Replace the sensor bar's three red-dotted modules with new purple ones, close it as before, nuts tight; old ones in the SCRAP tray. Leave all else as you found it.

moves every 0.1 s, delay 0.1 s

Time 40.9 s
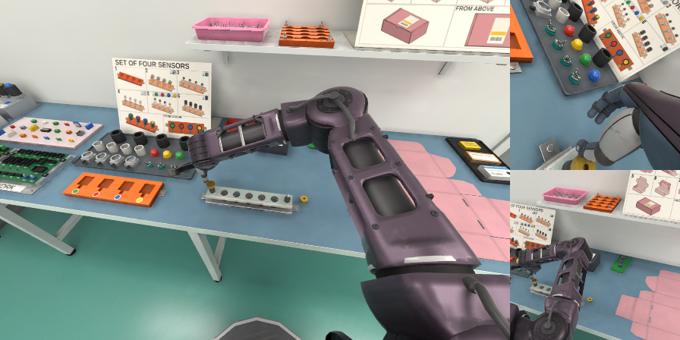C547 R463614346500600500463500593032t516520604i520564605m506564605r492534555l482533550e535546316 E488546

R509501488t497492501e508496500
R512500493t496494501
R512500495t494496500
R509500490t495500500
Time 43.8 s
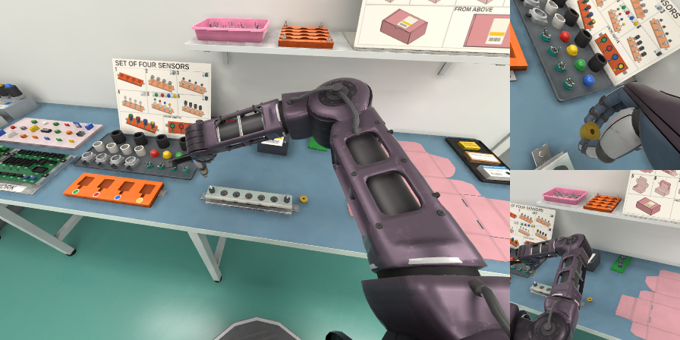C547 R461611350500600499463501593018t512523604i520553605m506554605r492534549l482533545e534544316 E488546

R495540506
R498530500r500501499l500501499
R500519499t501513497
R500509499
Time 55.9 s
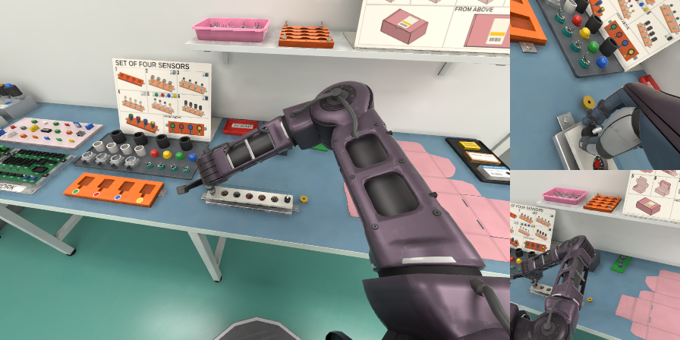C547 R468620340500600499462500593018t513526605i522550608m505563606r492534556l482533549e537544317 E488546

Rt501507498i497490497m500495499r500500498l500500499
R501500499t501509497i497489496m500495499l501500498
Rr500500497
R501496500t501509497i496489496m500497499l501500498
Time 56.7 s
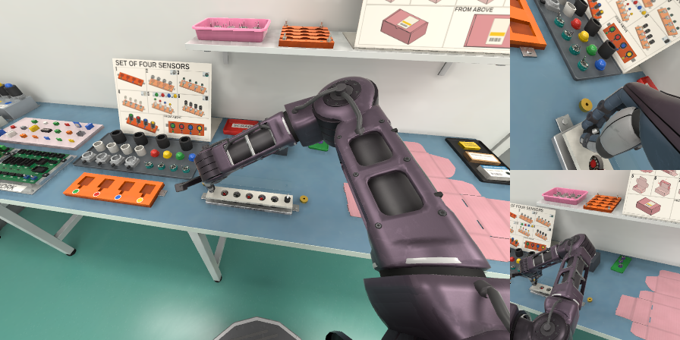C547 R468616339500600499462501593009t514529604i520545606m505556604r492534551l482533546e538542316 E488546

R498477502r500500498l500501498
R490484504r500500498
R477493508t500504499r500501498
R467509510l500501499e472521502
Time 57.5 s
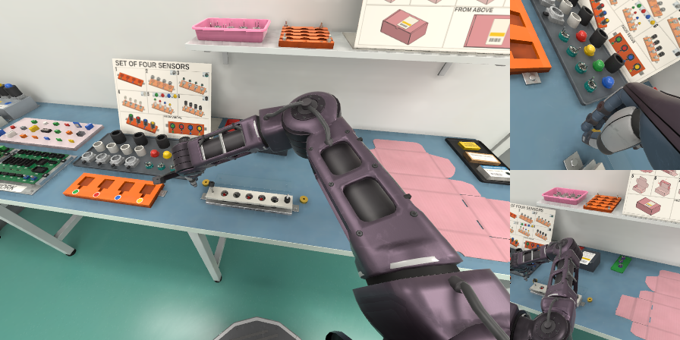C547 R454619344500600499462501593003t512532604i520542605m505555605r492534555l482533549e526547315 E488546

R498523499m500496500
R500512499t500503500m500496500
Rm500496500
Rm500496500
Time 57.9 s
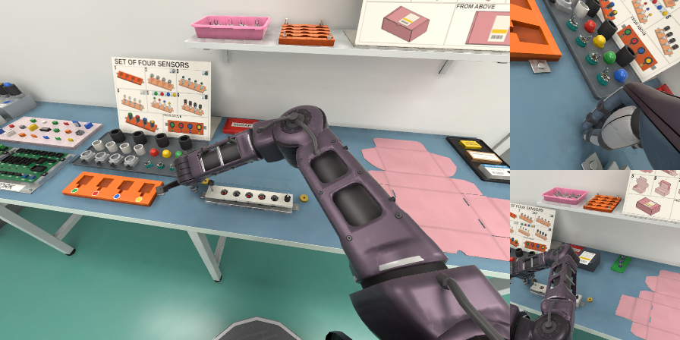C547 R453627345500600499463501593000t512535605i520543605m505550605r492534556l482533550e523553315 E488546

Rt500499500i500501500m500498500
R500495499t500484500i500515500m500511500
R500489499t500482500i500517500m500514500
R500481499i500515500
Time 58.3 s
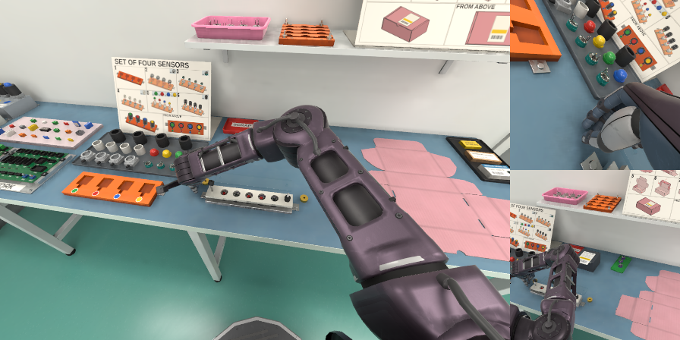C547 R453626345500600499463501593011t512528605i521550605m505553605r492534556l482533550e523553315 E488546

R500474499i499507500
R506466497
R514460494e519468499
R525463491e527468499
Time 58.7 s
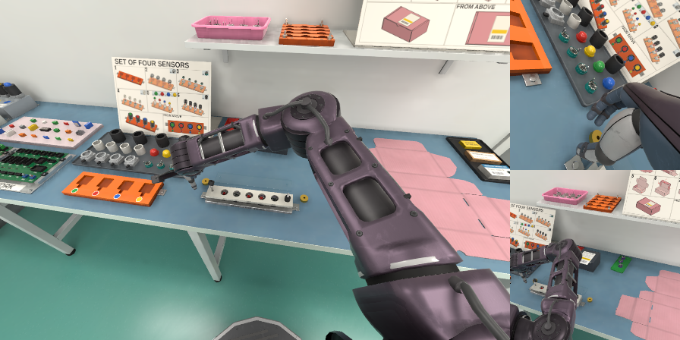C547 R454615344500600499463500593031t512518605i520560605m505561605r492534556l482533550e526547315 E488546

R533472488
R531487489
R524498491500500499500
R513503494
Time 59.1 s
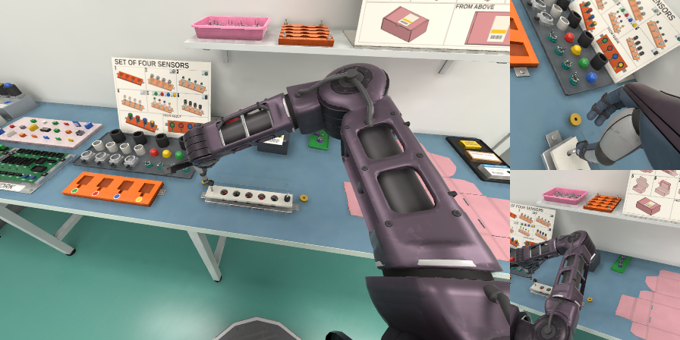C547 R466606341499600500463500593031t512517605i520560605m505561605r492534556l482533550e537537315 E488546

hold
R500501499
hold
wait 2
R500501501495500503500
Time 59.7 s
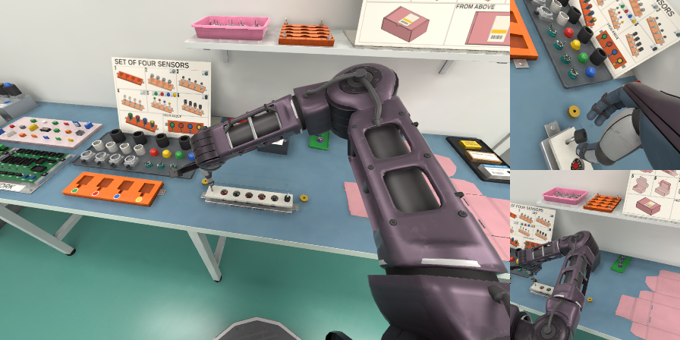C547 R468607340500600500463500593031t512517605i520560605m505561605r492534556l482533550e541537315 E488546

R502502503488500507500
R504503506480500511500
R505503508476500514500
R505504509474500515500
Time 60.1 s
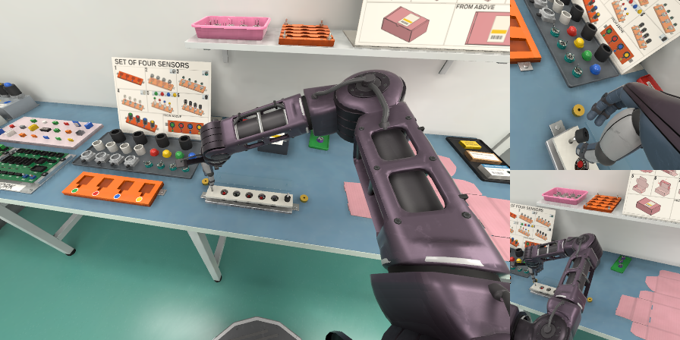C547 R469607341492598484462512592031t512517605i520560605m505561605r492534556l482533550e545540316 E488546

R504505508475500515500
R501506503482500511500
R499508498490500506500
R497510494496500502500
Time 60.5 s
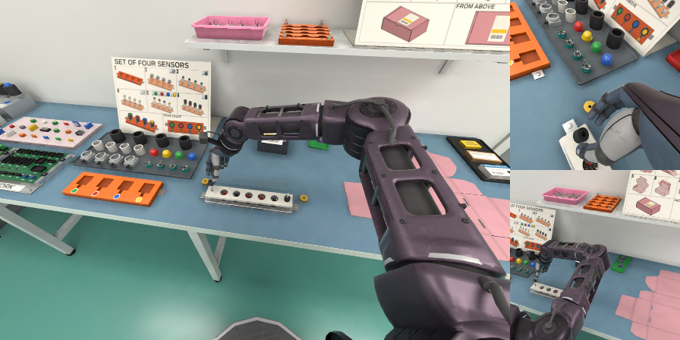C547 R470609343475585454458533584031t512517605i520560605m505561605r492534556l482533550e552551316 E488546

R496509493
R497506495
R499502497500500500500
hold
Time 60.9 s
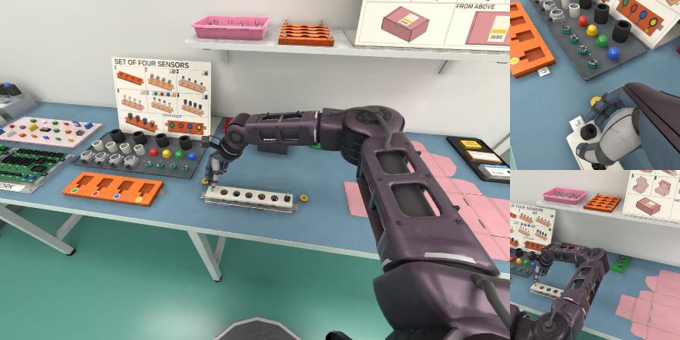C547 R469612341473583451457536583031t512517605i520560605m505561605r492534556l482533550e552553317 E488546

hold
hold
Rt500506500i500495500m500496500
hold
Rt500506500i500495500m500496500
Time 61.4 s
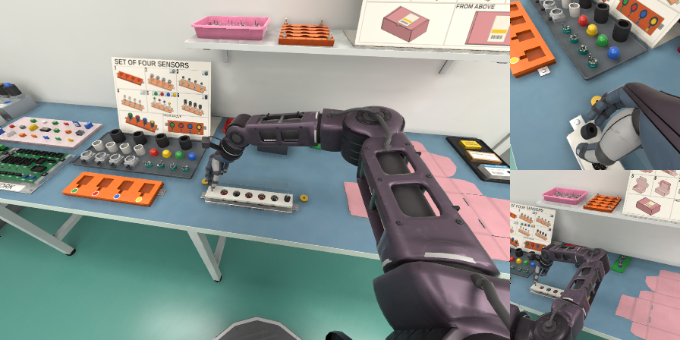C547 R469613341473583451457536583029t512518605i520560605m505561605r492534556l482533550e552554317 E488546

Rt500505500i500495500m500496500
Rt500505500i500495500m500496500
Rt500505500i500494500m500496500
Rt500505500i500494500m500496500
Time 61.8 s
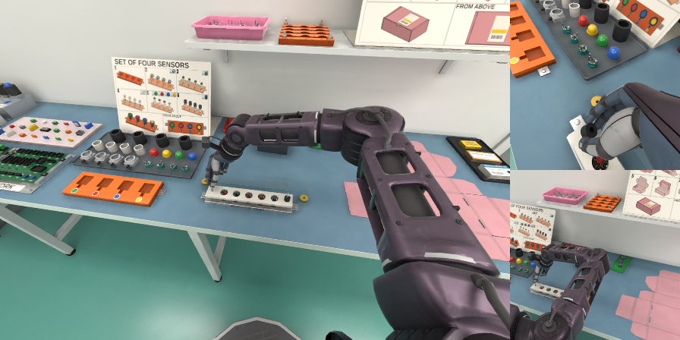C547 R469613341473583451457536583016t513525605i520553606m505555605r492534556l482533550e552554317 E488546

Rt500500499i500499499m500496500
R499500499i500500499m500495500
Rt501505499i499496499m501500500
Rt501510498i499493499m500499499r500500499
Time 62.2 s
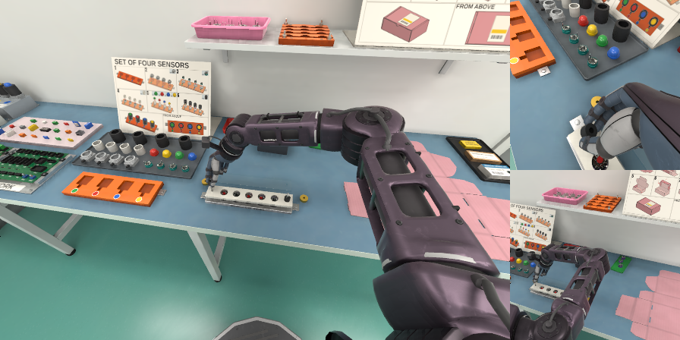C547 R469613341473583451457536583013t512525605i520552605m505551605r492534556l482533550e552554317 E488546

Rt501512498r500500497l500500498
R499499499i499493498m500497498l501500498
R500496500
R500491502r500500498l501500498
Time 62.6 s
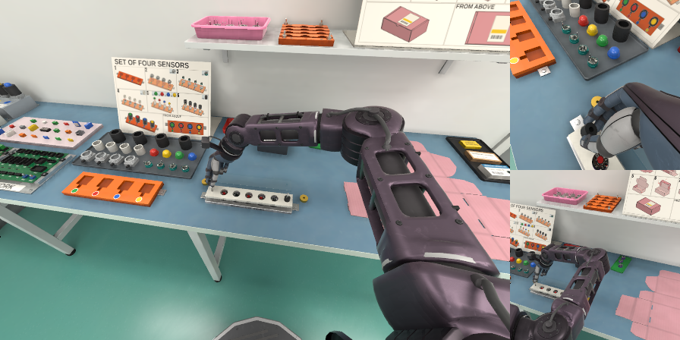C547 R469613341473583451457536583011t512528605i520551606m505552605r492534553l482533548e552554317 E488546

R499487502502500499500r500500498e498489500
R495486502505500497500
R485489501513500493500t502510497r500500498l500500498
R475495501520500488500
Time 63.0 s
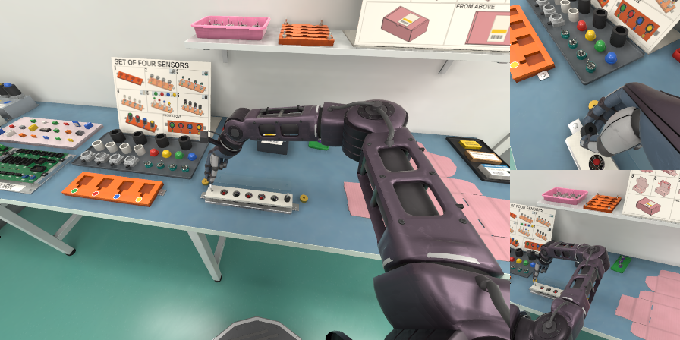C547 R468608342474584453458534584011t512528605i521551606m506551605r492534551l483533546e551550317 E488546

R467506501527500485500
R465517501529500484500r500501498l500501499
R470527500525500487500t502511497i498492498
R478533500518500491500t502512496i498491497m499496499l500501499e462524498
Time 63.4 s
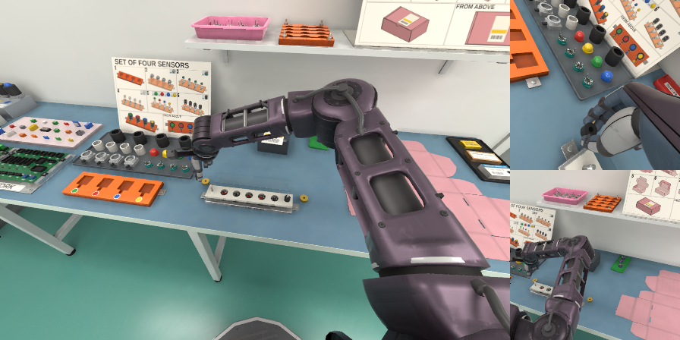C547 R458611344491598483462512592011t512528605i521551606m506551605r492534549l482533545e534543316 E488546

R489531500509500495500r499501499l500501499
R497525500504500498500
R500514499t503511497i499492497m500497499
Rt503509497m500498499
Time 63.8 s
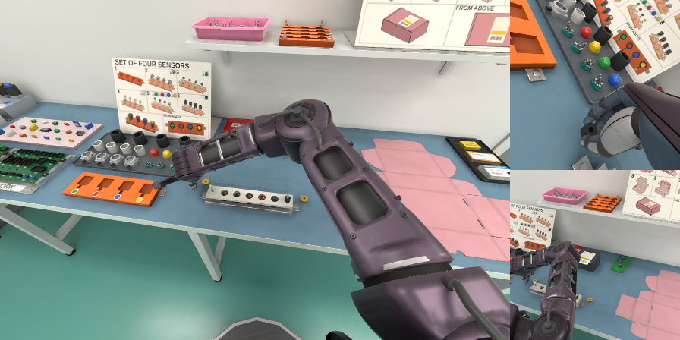C547 R453623345500600500462500593010t512528605i520551606m505551605r491535548l482535543e523551315 E488546

Ri499493498
hold
hold
R501503499
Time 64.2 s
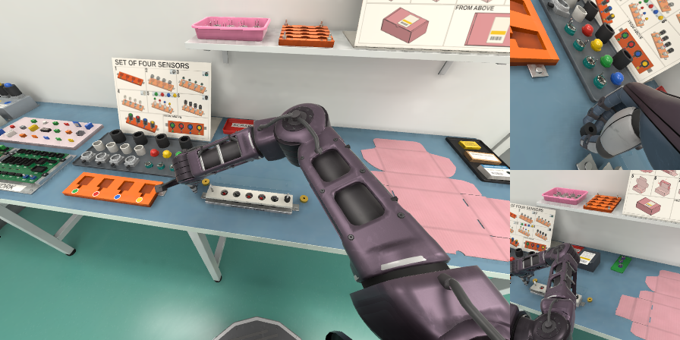C547 R453625345500600500462500593011t513528605i521551606m505551605r491535548l482535543e523552315 E488546

R502507499
R501509499
R500508499
Re501508501
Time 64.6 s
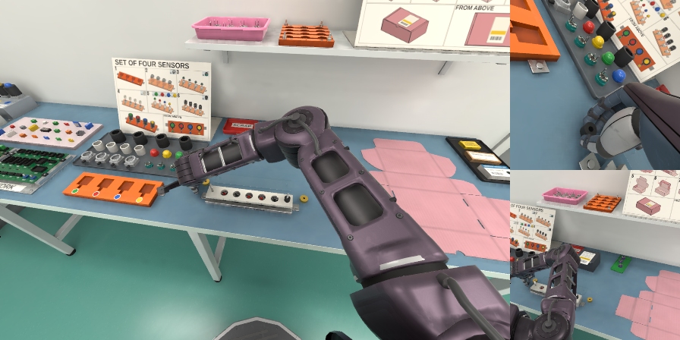C547 R453627345500600500462500593011t513528604i521551606m505551605r491535548l482535543e523554315 E488546

R500501498
hold
hold
Rt501509498i498491497
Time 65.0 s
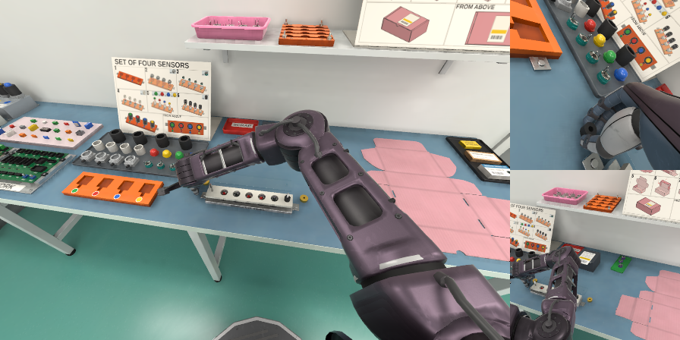C547 R453628345500600500462500593011t513528604i521551606m505551605r491535548l482535543e524555315 E488546

hold
Rt501507498i498494498
R500501499t501503500i499498500m500499500
Rt501499500i500502500m500501500
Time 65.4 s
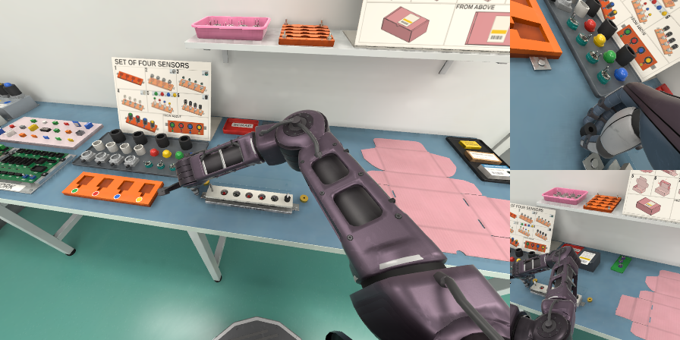C547 R453628345500600500462500593011t512527605i521551606m505551605r491535548l482535543e524555315 E488546

Rt501497500i500504500m500504500
Rt500496499i500506500m500506500
Rt500491499i500512499m500508500r500498502l500500502
R500500500t500490499i499512499m500505500r500499505l500498504
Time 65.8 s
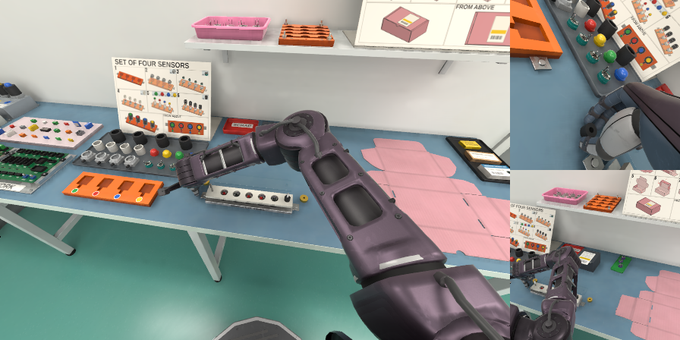C547 R453628345500600500462500593018t513524604i520553606m505556605r491535548l482535543e524556316 E488546

R500493500t500495500i499510499l500499503
R501483498t500500501i499503499r500500503l501498503
R506469493i500497500r500499502l501499502
R514460486500498500500t500502500r500500502l501499502e520468501
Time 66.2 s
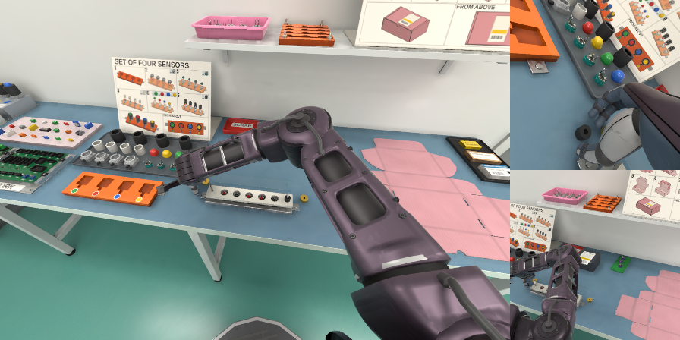C547 R454624344500600500462500593031t512518605i520564604m505559605r491534553l482533547e525554315 E488546

R527460478500497500500i500497501r500500502
R538465472500496499500l500500501
R547472471499495499500i500499500r500500501l500500501
R552478472499494500500
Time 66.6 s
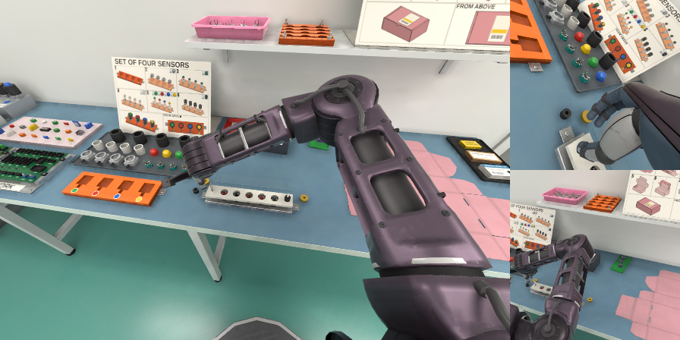C547 R465609336500600501458499591028t513519604i520560605m505559605r491534555l482532549e537541316 E488546

R556485476500494500500e560485489
R558490480500494499500e562488484
R560494486499493499500e566494478
R561498492499493499500e568503473
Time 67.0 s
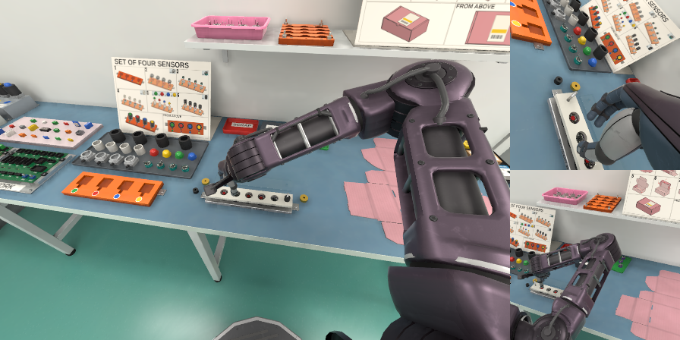C547 R488603328500600501451499587028t513519604i520560605m505559605r491534555l482532550e560535312 E488546

R562503499499494499500e568507467
R560508504500494500500
R556515508500494500500e555525462
R550520511500495499500e544531466
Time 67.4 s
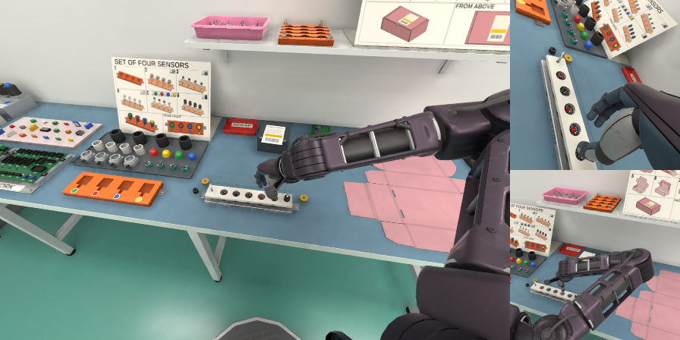C547 R513605328499600500443499582028t513519604i520560605m505559605r491534555l482532550e587538300 E488546

R535526509500497499500e528529477
R519529506
R506526502
R501520500
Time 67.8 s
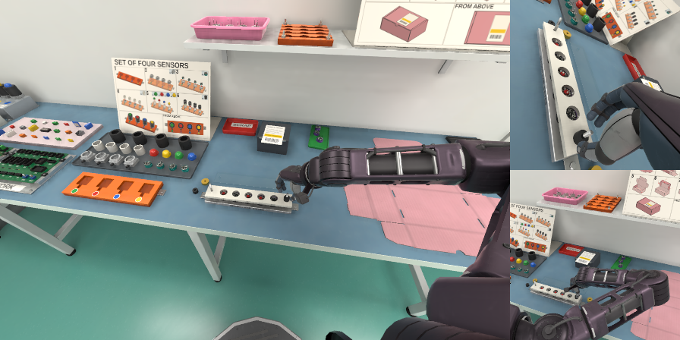C547 R525615332500600500440500580028t513519604i520560605m505559605r491534555l482532550e599549291 E488546

R499511499
hold
hold
Rt500504500i500496500m500496500
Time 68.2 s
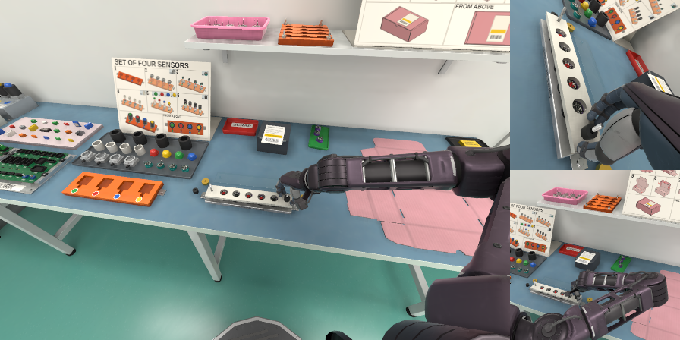C547 R525619332500600500440500580028t513519604i520560605m505559605r491534555l482532550e599551292 E488546

hold
Rt500504500i500496500m500496500
Rt500504500i500496500m500496500
Rt500504500i500496500m500496500
Rt500504500i500496500m500496500
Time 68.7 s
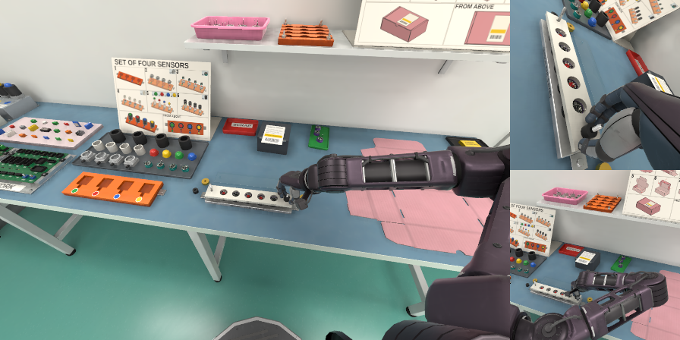C547 R525619332500600500440500580018t513524604i520554605m505554605r491534555l482532550e599551292 E488546

Rt500504500i500496500m500496500
Rt500505500i500496500m500496500
Rt500501500i500499500m501500500
Rt500506498i500498499m500499499
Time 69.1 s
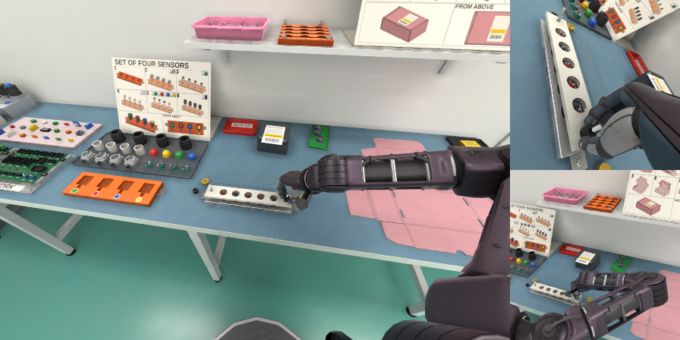C547 R525619332500600500440500580013t513525605i520551606m505550605r491534555l482532550e599551292 E488546

Rt501510496i499496498m500497498r500500498l500500498
Rt501510497m500496498l501500498
R499499500m500495499r500500497
R499493500i499495499l501501498
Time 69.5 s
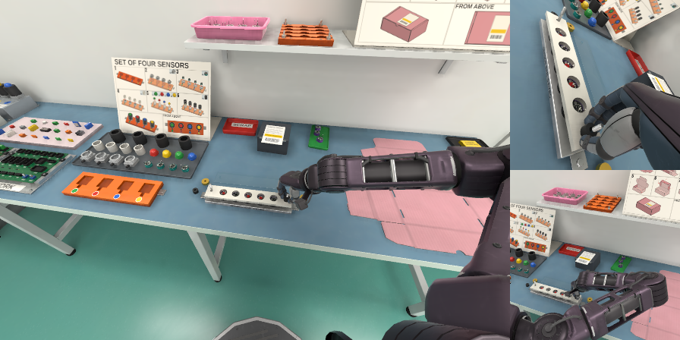C547 R525619332500600500440500580011t513527604i520551605m505551605r491534553l482532548e599551291 E488546

R499485500r500500498
R499479499t500507498i499496499m500497498r500500498l500500498
R500477499500499500500t500506499r500500498l500500498
R502477503r500501498
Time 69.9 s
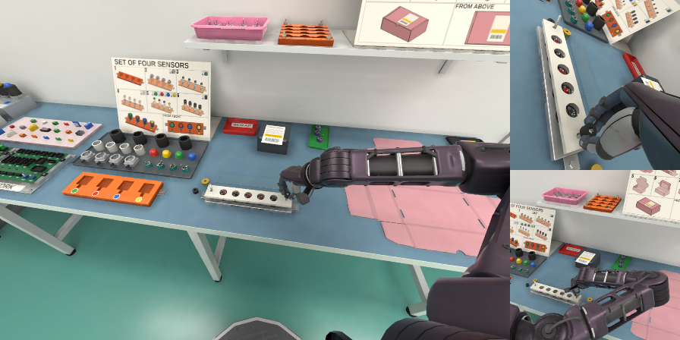C547 R525613332500600500440500580011t513527604i520551605m505550605r492534551l482533546e599550290 E488546

R507479509i500497499m500498499l500501499
R518488521
R528500531
R532517535
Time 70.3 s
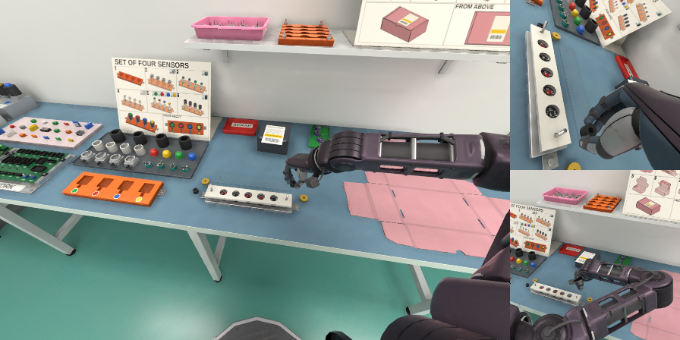C547 R530607338500600500440500580012t513526605i520551605m505550605r492534550l482534545e602547288 E488546

R530531533t501508498i499496499m500497499r500501499
R521540523t501509498m499496499l500501499
R511541512t501509497r500501498
R503533504i499495498l500501499
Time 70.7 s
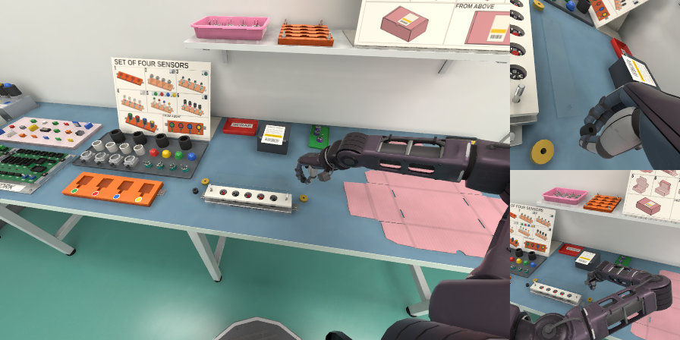C547 R541619349500600500440500580011t513527605i520552605m505550605r492535549l482534544e601551288 E488546

R500522500m500496498
R499510499t500507498m500497498
Rt500505499i500496499m500498499
Rr500500501
